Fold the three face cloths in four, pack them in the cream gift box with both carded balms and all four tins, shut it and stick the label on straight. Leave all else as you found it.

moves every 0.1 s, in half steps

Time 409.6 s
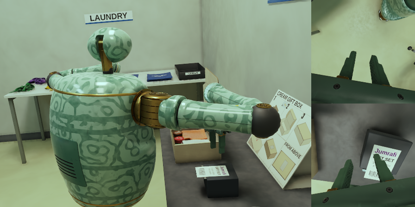C516 R551627516500600501542501409044e568574447 L439613634501600500430500428030e367568629

R550498397499506499500
R543498393497510500500
R545500396499512501500
R551500402500512500500
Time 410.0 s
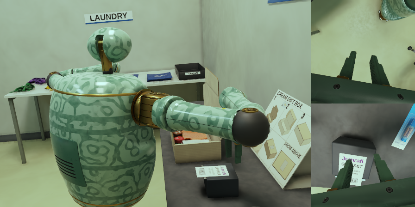C516 R561627494499600501536501407044e552569424 L439613634501600500430500428030e367568629

R559500410499512499500
R566502415499514499500
R573504422500516500500e459496470
R577504427500516500500e475504485
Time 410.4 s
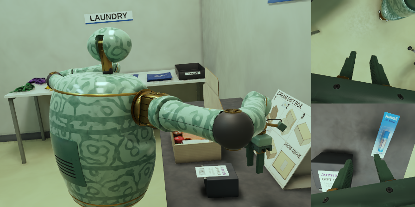C516 R575628476499600501526501403044e540566414 L439613634501600500430500428030e367568629

R579504435497514500500e492502494
R579504444499514499500e506506503
R581506452499514499500
R582508460499514499500
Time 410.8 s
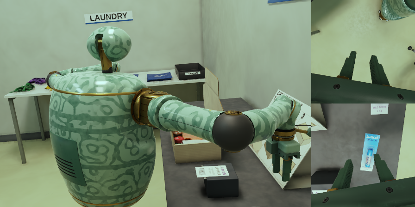C516 R592629464499600500516501401044e539567413 L439613634501600500430500428030e367567629

R586510464499512499500
R585510468499512499500
R582512471499512499500
R579514476500512497500
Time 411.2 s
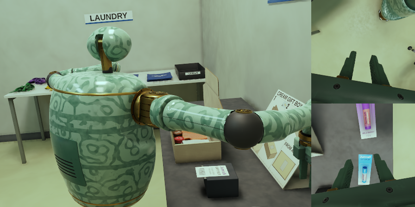C516 R609631457499600500507500400044e547568419 L439613634501600500430500428030e367567629

R574516480500512497500
R567520484499512499500
R557524488499510499500
R549530491499506499500
